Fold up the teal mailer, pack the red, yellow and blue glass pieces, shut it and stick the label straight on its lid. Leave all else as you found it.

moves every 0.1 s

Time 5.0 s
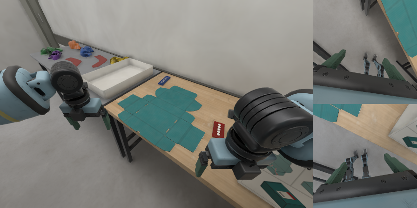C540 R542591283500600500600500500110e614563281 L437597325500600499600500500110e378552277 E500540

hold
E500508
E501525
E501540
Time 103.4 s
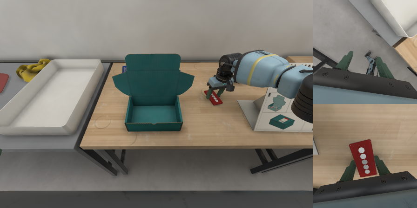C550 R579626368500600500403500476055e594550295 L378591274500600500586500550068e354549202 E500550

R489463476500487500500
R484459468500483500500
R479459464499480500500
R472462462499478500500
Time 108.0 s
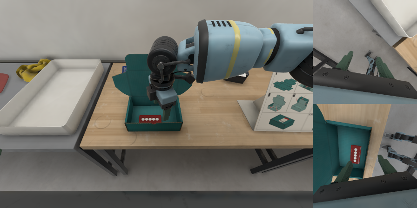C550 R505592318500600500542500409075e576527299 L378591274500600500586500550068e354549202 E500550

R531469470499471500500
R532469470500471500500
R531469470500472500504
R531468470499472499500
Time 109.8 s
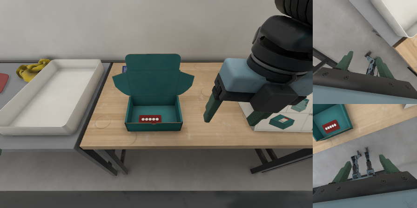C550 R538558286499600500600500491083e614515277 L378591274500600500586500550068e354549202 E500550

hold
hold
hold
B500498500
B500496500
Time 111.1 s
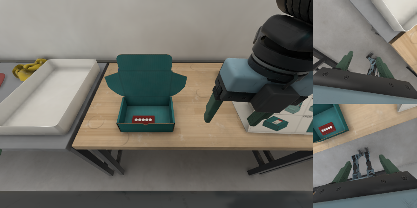C550 R538558286500600500600500491083e613515277 L378591274500600500586500550068e353549202 E500550

B502480503
B502479503
B502477503
B502475504
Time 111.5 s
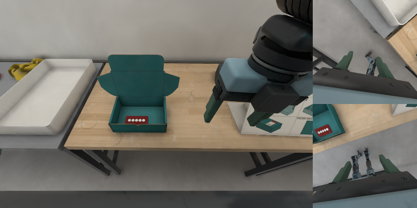C550 R538558286500600500600500491083e613515277 L378591274500600500586500550068e353549202 E500550

B503474504
B503472504
B503471504
B503469505
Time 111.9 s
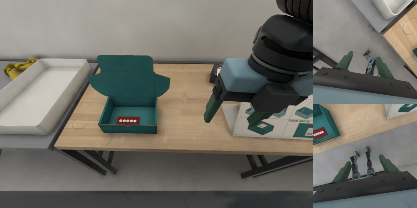C550 R538558286500600500600500491083e612515277 L378591274500600500586500550068e352549202 E500550

B503468505
B503467504
B503466504
B503465505
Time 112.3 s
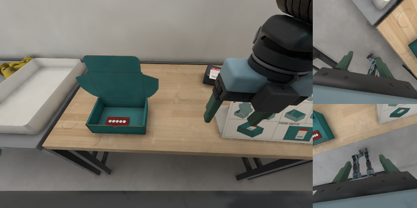C550 R538558286499600500600500491083e612515277 L378591274500600500586500550068e352549202 E500550

B503464506
B504463506
B504462505
B504462505
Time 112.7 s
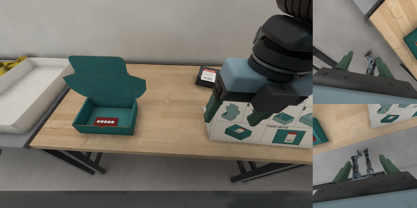C550 R538558286499600500600500491083e612515277 L378591274500600500586500550068e352549202 E500550

B504461506
B504461506
B504460506
B504459505
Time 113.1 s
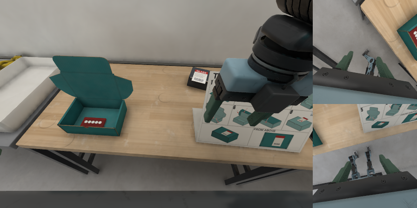C550 R538558286500600500600500491083e612515277 L378591274500600500586500550068e352549202 E500550

B504459506
B504460506
B504459506
B503459506
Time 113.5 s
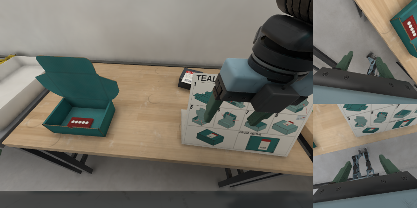C550 R538558286500600500600500491083e612515277 L378591274500600500586500550068e352549202 E500550

B504459506
B504459506
B504459506
B504460505
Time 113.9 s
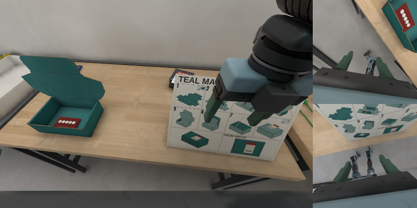C550 R538558286499600500600501491083e612515277 L378591274500600500586500550068e351549202 E500550

B504460505
B504461506
B504461506
B503462505
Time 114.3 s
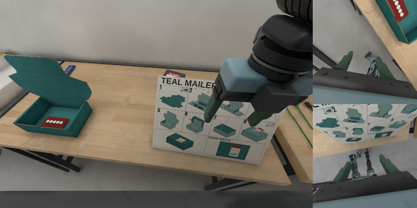C550 R538558286499600500600500491083e612515277 L378591274500600500586500550068e352549202 E500550

B503463505
B504464505
B504464505
B503465505
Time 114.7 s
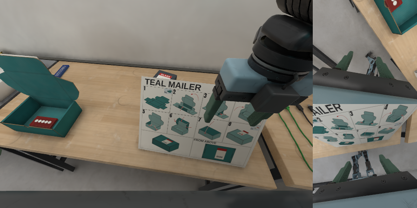C550 R538558286499600500600500491083e612515277 L378591274500600500586500550068e352549202 E500550

B503467505
B503468505
B503469505
B503470504
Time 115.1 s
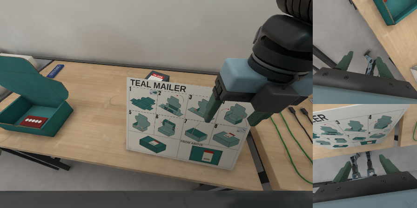C550 R538558286499600500600501491083e612515277 L378591274500600500586500550068e352549202 E500550

B503471504
B503472504
B502474504
B502476503
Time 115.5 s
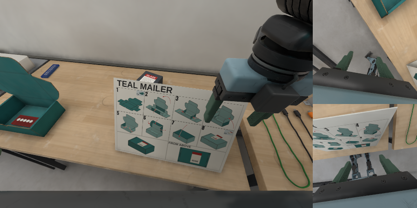C550 R538558286499600500600501491083e612515277 L378591274500600500586500550068e352549202 E500550

B502478503
B502480503
B502481503
B502482503
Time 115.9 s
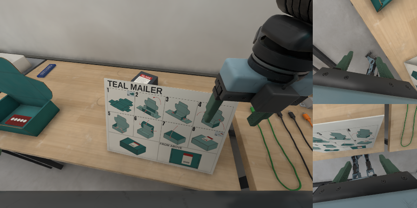C550 R538558286499600500600501491083e613515277 L378591274500600500586500550068e353549202 E500550

B501484502
B501486502
B501488502
B501490502
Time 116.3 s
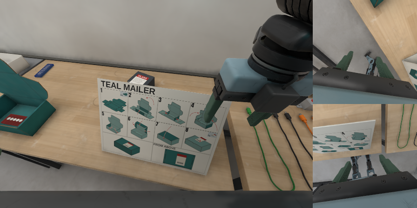C550 R538558286499600500600501491083e613515277 L378591274500600500586500550068e353549202 E500550

B501492501
B501494501
B501495500
hold
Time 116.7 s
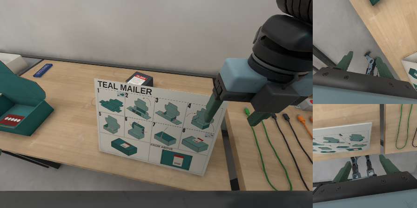C550 R538558286499600500600501491083e613515277 L378591274500600500586500550068e354549202 E500550

hold
hold
R515488517502498500500
R531477534503496500500
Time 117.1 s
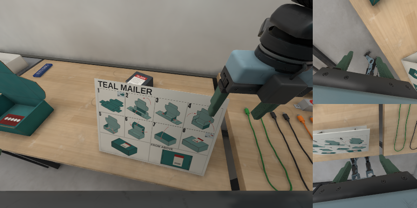C550 R543555291499600502600501493083e616516276 L378591274500600500586500550068e354549202 E500550

R539477543503495500500
R537484547504494500500e514507489
R534494550505494500500e509507493
R531503552506493500500
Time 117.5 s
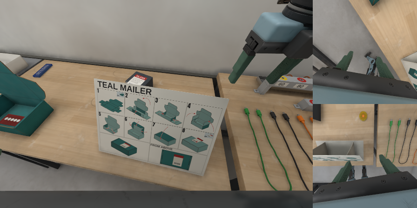C550 R558549311498600507600502501083e621519271 L378591274500600500586500550068e354549202 E500550

R526519551506493500500
R520532548506493500500
R513543544505493500500
R508547540505494500500e500519506
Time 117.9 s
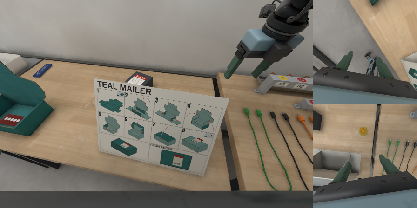C550 R565564330497599514599502512083e623528273 L378591274500600500586500550068e354549202 E500550

R504550538505495500500
R500551536505495500500
R497553534504495500500
R495554532504495500500
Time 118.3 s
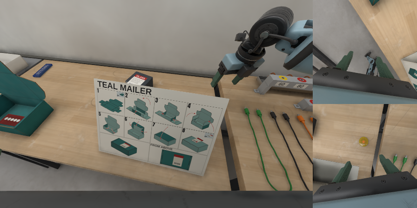C550 R566585346495598520598501519083e620536277 L378591274500600500586500550068e354549202 E500550

R493556530504496500500
R493557528504496500500e486522513
R492557526504496500500e484522514
R491553523503497501500
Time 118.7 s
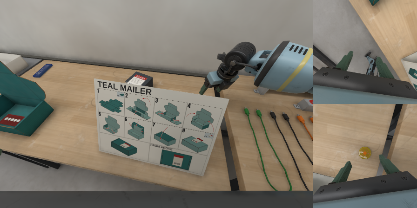C550 R563609357494597524597500524083e614546283 L378591274500600500586500550068e354549202 E500550

R493535513502498501500
R496512505
hold
hold
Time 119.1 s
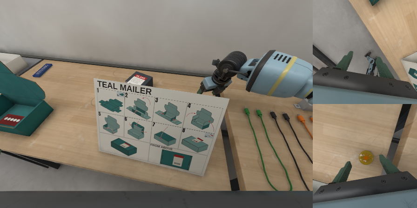C550 R562614360493597525597500525083e612550285 L378591274500600500586500550068e354549202 E500550

hold
hold
hold
R499500500
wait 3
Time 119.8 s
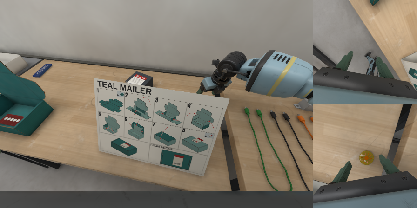C550 R562614360493597525597500525083e611550285 L378591274500600500586500550068e354549202 E500550

R501517500
R502533499
R501534499
R500524500
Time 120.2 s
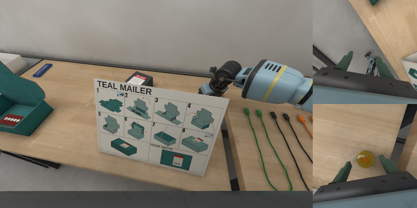C550 R562624359493597525597500525083e610555285 L378591274500600500586500550068e354549202 E500550

R500516499
R501511500
R500505500
hold
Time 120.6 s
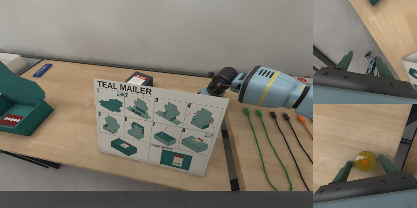C550 R562630359493597525597500525083e610557286 L378591274500600500586500550068e354549202 E500550

R500500500
R500500500500500500496
hold
R500500500500500500496
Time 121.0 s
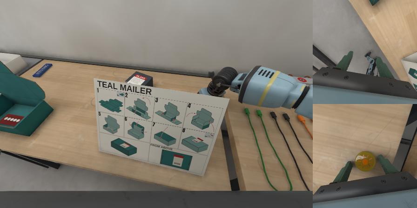C550 R562630359493597525597500525079e610557286 L378591274500600500586500550068e354549202 E500550

hold
R500500500500500500496
hold
R500500500500500500496
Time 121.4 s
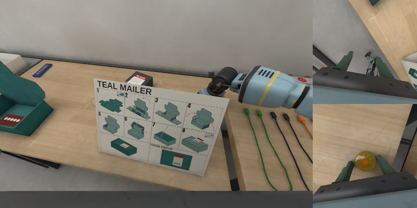C550 R562630359493597525597500525071e610557286 L378591274500600500586500550068e354549202 E500550

hold
R500500500500500500496
hold
R500500500500500500496
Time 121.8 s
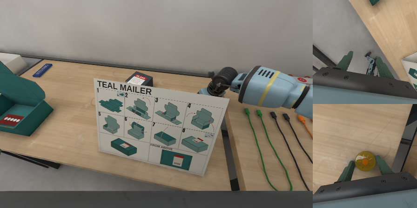C550 R562630359493597525597500525063e610557286 L378591274500600500586500550068e354549202 E500550

hold
R500500500500500500496
hold
R500500500500500500496
hold
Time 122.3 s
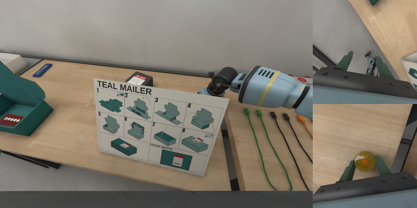C550 R562630359493597525597500525057e610557286 L378591274500600500586500550068e354549202 E500550

R500500500499500500496
hold
R500500500500500500500
hold
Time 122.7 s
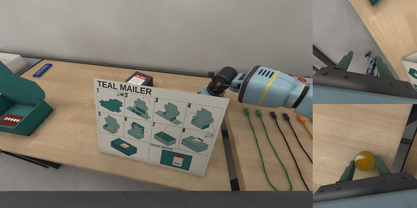C550 R562630359493597525597500526057e610557286 L378591274500600500586500550068e354549202 E500550

hold
R500490500
R500478500
R500460500
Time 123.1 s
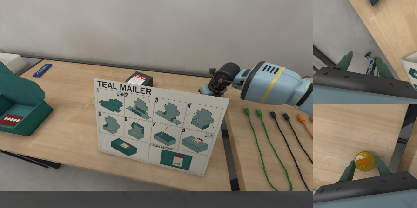C550 R562623359494597525597500525057e610555285 L378591274500600500586500550068e354549202 E500550

R500447496
R498439494e507470497
R497439491
R496441487499501500500
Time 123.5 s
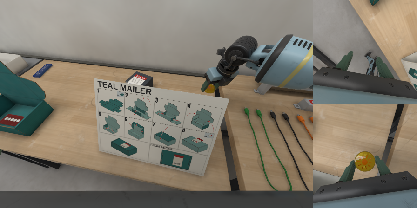C550 R561598356493597525597500525057e614544284 L378591274500600500586500550068e354549202 E500550

R495443483
R494444480
R493445477
R492446472
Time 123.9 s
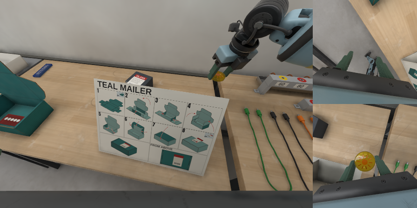C550 R559574347494597525597500525057e616534281 L378591274500600500586500550068e354549202 E500550

R490450468499500500500e503475492 Le499500500
R488454463e504475490
R487459458498501499500
R486467452496505499500
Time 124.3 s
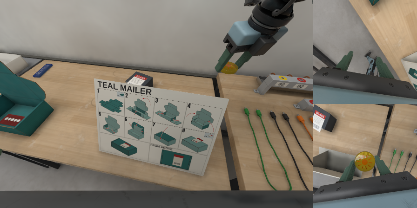C550 R553555330495597523597500523057e618524277 L378591274500600500586500550068e354549202 E500550

R485475446493509499500
R484482443491511500500e497482495
R482488441490513500500e495483497
R481496441489513499500e494485499
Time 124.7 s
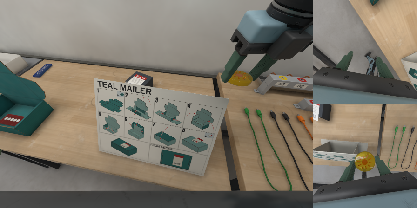C550 R546548306498599512600501506057e617517275 L378591274500600500586500550068e354549202 E500550

R479505443489512499500e492488502
R480523451491511499500e493496505
R482535461493509500500e494505508
R489526477e495505506
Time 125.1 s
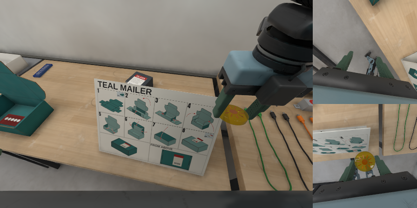C550 R539558286501600501600499492057e614514277 L378591274500600500586500550068e354549202 E500550

R495510492498502501500
R499501499
hold
hold
hold
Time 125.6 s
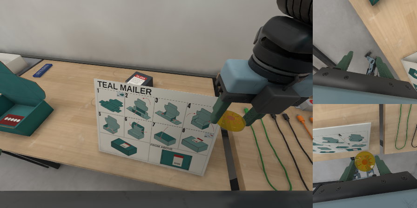C550 R538559286500600500600500491057e614515277 L378591274500600500586500550068e354549202 E500550

B500502499
B500505498
B500507498
B501508498
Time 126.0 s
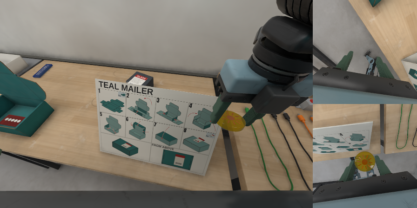C550 R538559286500600500600500491057e614515277 L378591274500600500586500550068e354549202 E500550

B501510497
B500512496
B500513495
B501515495
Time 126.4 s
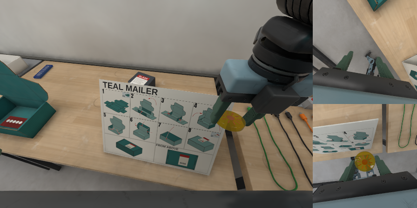C550 R538559286500600500600500491057e614515278 L378591274500600500586500550068e355549202 E500550

B501517495
B501519494
B501520493
B501522492
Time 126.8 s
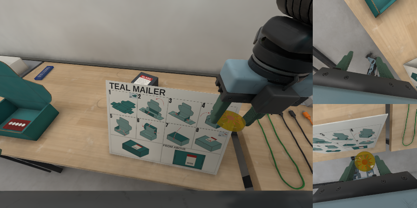C550 R538559286500600500600500491057e615515278 L378591274500600500586500550068e355549201 E500550

B500523492
B501525492
B501526492
B501527491
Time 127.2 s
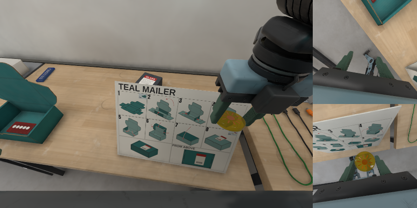C550 R538559286500600500600500491057e615515278 L378591274500600500586500550068e355549201 E500550

B501529490
B502530490
B502532490
B501533489
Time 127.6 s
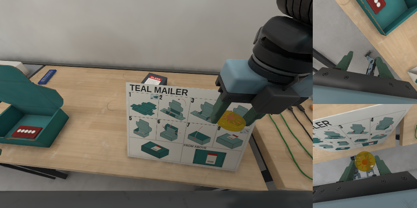C550 R538559286500600500600500491057e615515278 L378591274500600500586500550068e355549201 E500550

B501534489
B501534488
B502535488
B502537488
